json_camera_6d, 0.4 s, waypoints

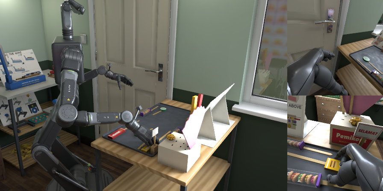R 50 263 1499, 32 68 65, 78 20 -59, 32, tips 15 14 125, 15 80 125, 7 43 74, -10 40 66, -22 39 60. L -133 -72 2045, 52 83 -19, -74 32 -60, 96, tips 15 12 123, 21 -106 124, 4 -106 125, -13 -107 122, -28 -104 102. Base. Camera 789, 2 -94 -35
{"right": {"position": [0.050, 0.263, 1.499], "rotation": [0.540, -0.700, 0.468, 0.778, 0.203, -0.595], "gripper": 0.032, "thumb": [0.015, 0.014, 0.125], "index": [0.015, 0.080, 0.125], "middle": [0.007, 0.043, 0.074], "ring": [-0.010, 0.040, 0.066], "little": [-0.022, 0.039, 0.060]}, "left": {"position": [-0.133, -0.072, 2.045], "rotation": [0.436, -0.450, -0.779, -0.736, 0.320, -0.596], "gripper": 0.096, "thumb": [0.015, 0.012, 0.123], "index": [0.021, -0.106, 0.124], "middle": [0.004, -0.106, 0.125], "ring": [-0.013, -0.107, 0.122], "little": [-0.028, -0.104, 0.102]}, "base": [0.000, 0.000, 0.000]}

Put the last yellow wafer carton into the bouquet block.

{"right": {"position": [0.050, 0.266, 1.498], "rotation": [0.541, -0.695, 0.474, 0.779, 0.200, -0.595], "gripper": 0.031, "thumb": [0.015, 0.016, 0.125], "index": [0.015, 0.078, 0.125], "middle": [0.007, 0.044, 0.073], "ring": [-0.010, 0.040, 0.066], "little": [-0.021, 0.039, 0.060]}, "left": {"position": [-0.133, -0.072, 2.045], "rotation": [0.436, -0.450, -0.779, -0.736, 0.319, -0.597], "gripper": 0.096, "thumb": [0.015, 0.012, 0.123], "index": [0.021, -0.106, 0.124], "middle": [0.004, -0.106, 0.125], "ring": [-0.013, -0.107, 0.122], "little": [-0.028, -0.104, 0.102]}, "base": [0.000, 0.000, 0.000]}
